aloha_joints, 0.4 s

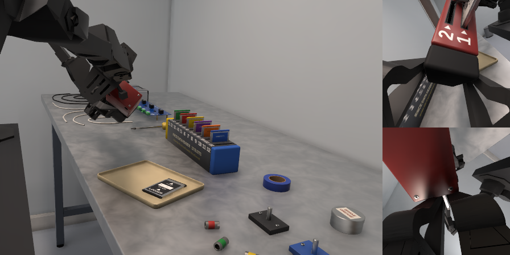R joints 56 34 68 73 28 -129, 364 147 203, 9 94 -32, -69 -17 -70, 4. L joints 14 18 126 113 72 -11, 428 192 140, 25 -97 -3, -70 -16 -70, 48. Camera 158 -710 326, 45 85 -25, 89 -45 6
[0.249, 0.310, 2.193, 1.965, 1.253, -0.194, 0.73, 0.979, 0.601, 1.186, 1.274, 0.491, -2.244, 0.06]

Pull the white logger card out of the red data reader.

[0.254, 0.305, 2.193, 1.970, 1.259, -0.194, 0.57, 0.952, 0.613, 1.190, 1.446, 0.592, -2.414, 0.00]
